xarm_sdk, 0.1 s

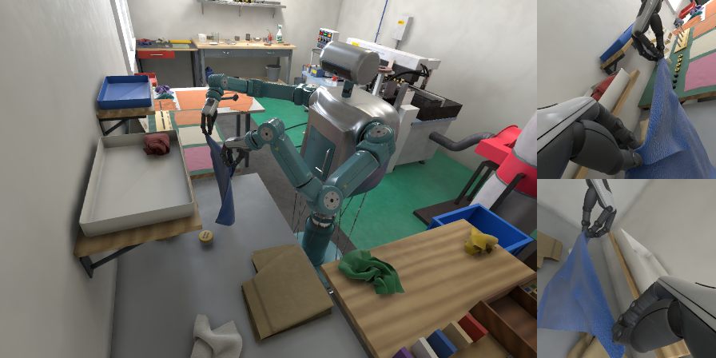R 577 -183 353, 13 16 -98, 60 77 21, 0, tips 14 41 125, 21 46 124, 5 54 127. L 548 78 352, 14 -14 -98, -72 67 -20, 1, tips 15 -38 125, 22 -53 126, 5 -55 126. Base. Camera 751 825 860, -34 -73 -59, -92 38 7
right.set_servo_cartesian([577.5, -182.7, 352.6, 168.1, 0.0, 141.9])
right.set_gripper_position(0)
right.move_thumb(14.2, 40.6, 124.8)
right.move_index(20.8, 46.2, 124.2)
right.move_middle(4.7, 53.6, 127.2)
left.set_servo_cartesian([548.1, 78.2, 351.7, -168.4, -0.3, -132.9])
left.set_gripper_position(7)
left.move_thumb(15.0, -38.0, 125.4)
left.move_index(22.0, -52.6, 125.8)
left.move_middle(4.6, -55.0, 125.6)
base.move(0.0, 0.0, 0.0)

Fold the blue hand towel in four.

right.set_servo_cartesian([572.7, -184.9, 343.6, 168.7, 0.4, 142.9])
right.move_thumb(19.0, 74.6, 107.5)
right.move_index(18.6, 27.4, 114.0)
right.move_middle(4.9, 39.9, 119.5)
left.set_servo_cartesian([538.1, 75.1, 342.7, -168.9, -0.2, -132.6])
left.set_gripper_position(0)
left.move_thumb(19.3, -74.1, 107.6)
left.move_index(18.7, -30.9, 115.0)
left.move_middle(4.9, -43.1, 119.4)
